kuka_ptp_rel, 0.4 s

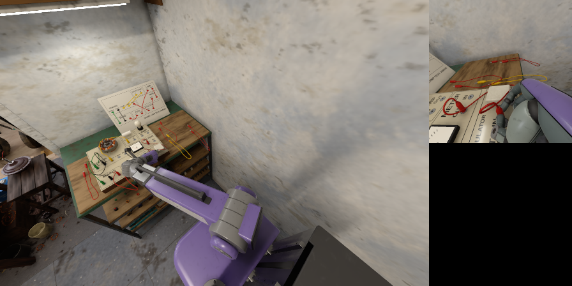R joints -20 76 71 -56 -67 160, 694 61 931, 76 -6 -65, -18 -98 -12, 0, tips 17 38 103, 19 59 104, 7 33 70, -8 29 64, -17 31 56. Torso joints 697. Base. Head -42 50. Camera 14 120 1673, 48 -43 -76, -67 -74 0

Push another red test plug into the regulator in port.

PTP_REL {A1 0.07, A2 -0.21, A3 1.0, A4 -0.07, A5 0.18, A6 0.15}
GRIP(0.1)
